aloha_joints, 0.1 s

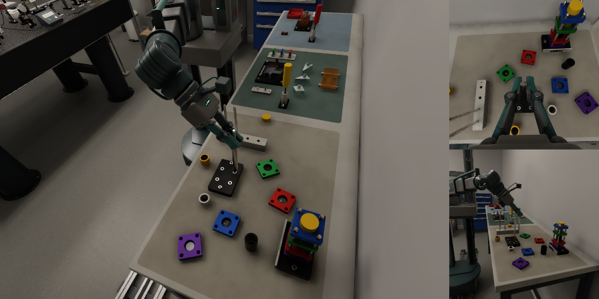R joints -28 97 118 124 37 -78 116, 666 476 181, 0 67 -74, 100 0 0, 7. Torso joints 653. Camera 1009 624 572, -59 -30 -75, -37 93 -8
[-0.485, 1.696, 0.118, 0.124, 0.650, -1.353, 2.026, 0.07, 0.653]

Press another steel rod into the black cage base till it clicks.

[-0.456, 1.657, 0.119, 0.125, 0.654, -1.341, 1.979, 0.00, 0.653]
